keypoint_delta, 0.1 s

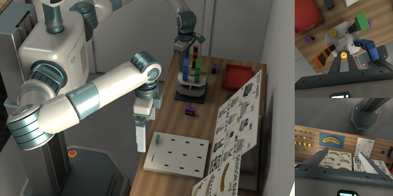R -13 1020 937, 0 100 0, 22 0 98, 128. L 155 1308 1604, 0 100 0, -51 0 -86, 24. Base. Camera 1435, -1 68 73, 100 1 0

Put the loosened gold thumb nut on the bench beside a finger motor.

R500500500500500500500500500 L500500501524500517476500481 B500500500
